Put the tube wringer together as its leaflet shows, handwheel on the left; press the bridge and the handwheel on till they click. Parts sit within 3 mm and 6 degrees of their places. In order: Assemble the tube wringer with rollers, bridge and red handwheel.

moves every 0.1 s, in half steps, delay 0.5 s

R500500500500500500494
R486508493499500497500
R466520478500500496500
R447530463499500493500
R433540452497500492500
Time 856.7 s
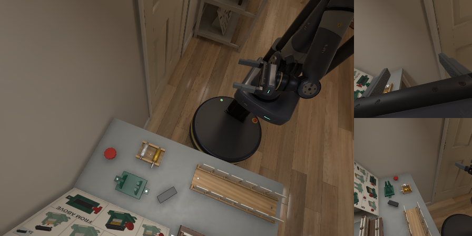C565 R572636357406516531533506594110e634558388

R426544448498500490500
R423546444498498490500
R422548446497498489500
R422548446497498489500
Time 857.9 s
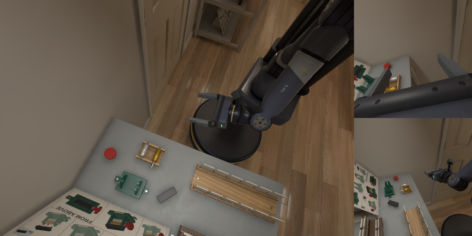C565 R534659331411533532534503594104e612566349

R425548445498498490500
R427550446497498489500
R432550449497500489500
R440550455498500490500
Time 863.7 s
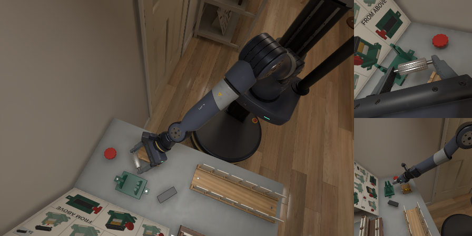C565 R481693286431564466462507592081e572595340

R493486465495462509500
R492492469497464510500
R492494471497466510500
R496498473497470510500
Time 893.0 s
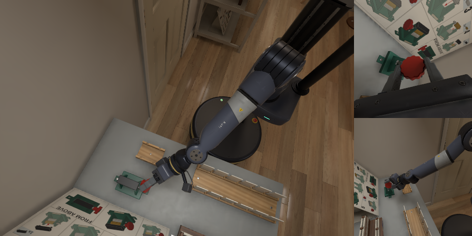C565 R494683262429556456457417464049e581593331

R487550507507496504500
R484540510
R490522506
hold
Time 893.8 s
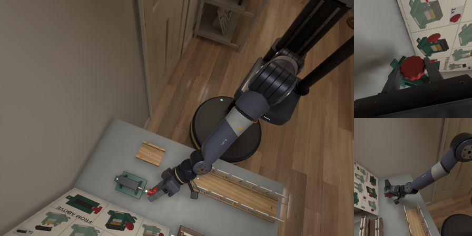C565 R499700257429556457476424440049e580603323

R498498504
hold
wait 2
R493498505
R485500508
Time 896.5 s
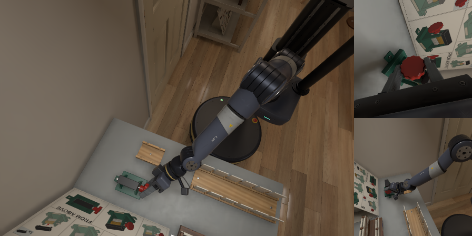C565 R491700260429556457477424439049e575605325

R510498498
R507498499
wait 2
R502498501
hold
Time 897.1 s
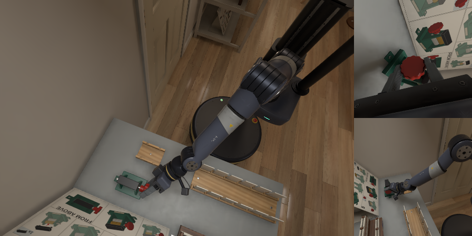C565 R491700260429556457477424439049e575605325

hold
hold
R504498500500500500517
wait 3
R499498502
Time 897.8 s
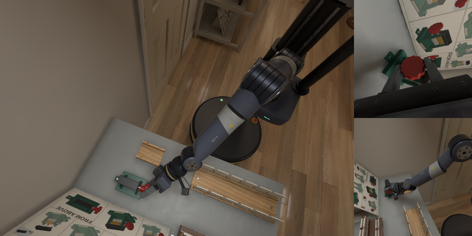C565 R491700260429556457476424439049e576605325

hold
R506496505
R520486508
R529478513496502498500
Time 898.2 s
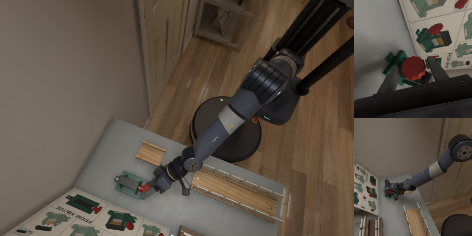C565 R492700260429556457476424439067e576605325

R527480514490508493500
R519486512484514487500
R510492507479518484500
R504494505477520484500
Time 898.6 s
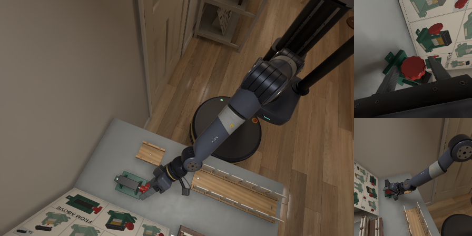C565 R492700260429556457476424439066e576605325

R504496505478520482500
R504496505478520482500
R504496505476522481500
R504496505475522483500
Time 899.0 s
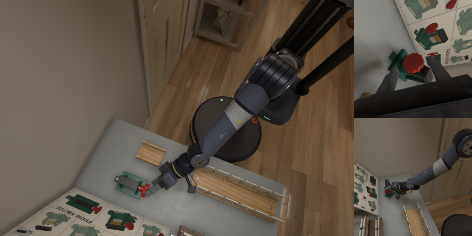C565 R497696262430557458469422446066e579599327

R504494505477522484500
R503494504478520482500
R503494504475520483500
R503496504475522483500
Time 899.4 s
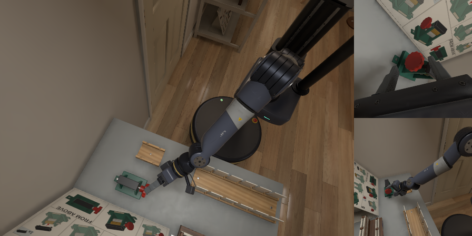C565 R498695263431559458454419463066e580598327

R505496503477522484500
R505494503477522484500
R504494505478522482500
R503494504478520482500
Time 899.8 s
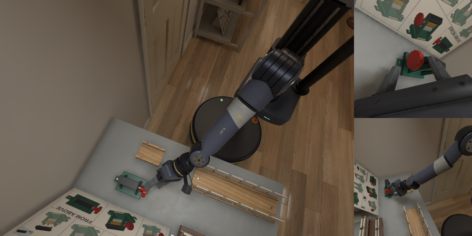C565 R499695263432561459437423490066e580597328

R503494504475520483500
R503496504475522483500
R504496502477522484500
R504494502477522484500
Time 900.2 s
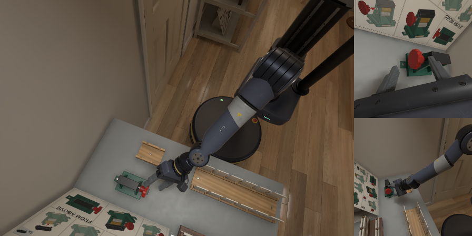C565 R499694264433562459428432515066e581596328

R505494503477522484500
R504494505477522484500
R504494502475520483500
R504494502475520483500
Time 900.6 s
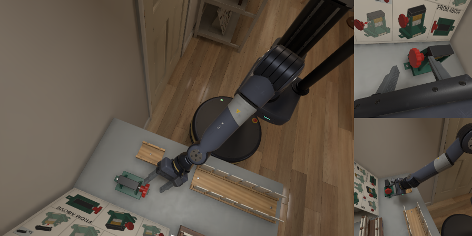C565 R500693264435564459424448538066e581595329

R503494504478522482500
R503494504478522482500
R504494502477522484500
R504496502477522484500
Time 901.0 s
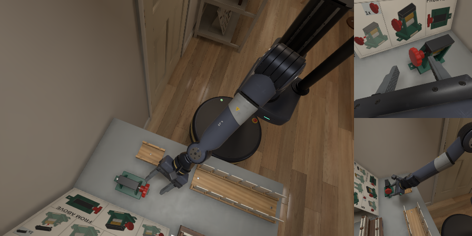C565 R500692264436565459427466559066e581594330

R504494502477522484500
R503494504477522484500
R503494504477522484500
R503494504475522483500
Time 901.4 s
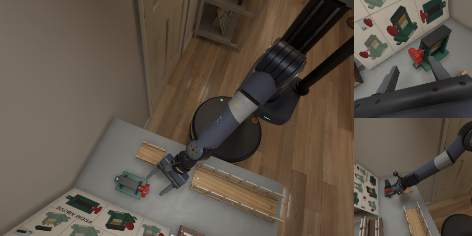C565 R501691264438566457435487575066e581593331

R504492502476520481500
R504494502478522482500
R504494502480522483500
R504494502477522484500
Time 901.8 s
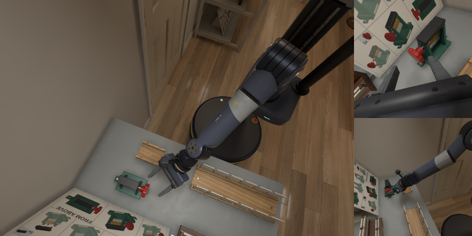C565 R501691264439566456448509585066e582592331

R503494504477522484500
R503494504477522484500
R504494502477522484500
R502494501477522484500
